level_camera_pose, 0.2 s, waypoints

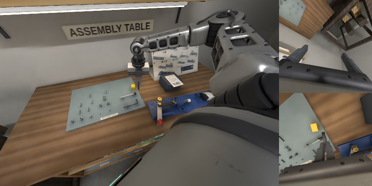R -6 374 423, -1 100 1, 100 1 6, 8. L -480 -101 -26, -40 88 25, -65 -8 -76, 110. Base. Head -39 48. Camera 1338, 0 74 67, 100 0 0
R498593356499600501600501506008 L380475243460588525435492424110 B500500500 E500500

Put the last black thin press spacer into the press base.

R511593351500600500600500508000
